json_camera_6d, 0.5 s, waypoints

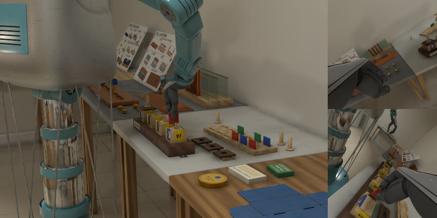R 29 16 1778, 2 96 28, -33 -26 91, 0, tips 15 40 124, 21 55 126, 4 56 125. L -362 -175 2216, 15 98 14, -85 20 -49, 12, tips 15 -33 124, 21 -60 126, 4 -61 125. Base. Camera 553, -3 -97 -23
{"right": {"position": [0.029, 0.016, 1.778], "rotation": [-0.942, 0.107, -0.317, -0.334, -0.257, 0.907], "gripper": 0.000, "thumb": [0.015, 0.040, 0.124], "index": [0.021, 0.055, 0.126], "middle": [0.004, 0.056, 0.125]}, "left": {"position": [-0.362, -0.175, 2.216], "rotation": [0.503, 0.046, -0.863, -0.852, 0.198, -0.485], "gripper": 0.012, "thumb": [0.015, -0.033, 0.124], "index": [0.021, -0.060, 0.126], "middle": [0.004, -0.061, 0.125]}, "base": [0.000, 0.000, 0.000]}

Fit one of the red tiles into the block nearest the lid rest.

{"right": {"position": [0.029, 0.023, 1.779], "rotation": [-0.943, 0.083, -0.323, -0.333, -0.271, 0.903], "gripper": 0.000, "thumb": [0.016, 0.050, 0.120], "index": [0.020, 0.048, 0.123], "middle": [0.004, 0.052, 0.124]}, "left": {"position": [-0.362, -0.175, 2.216], "rotation": [0.497, 0.049, -0.866, -0.855, 0.198, -0.479], "gripper": 0.012, "thumb": [0.015, -0.033, 0.124], "index": [0.021, -0.061, 0.126], "middle": [0.003, -0.060, 0.125]}, "base": [0.000, 0.000, 0.000]}
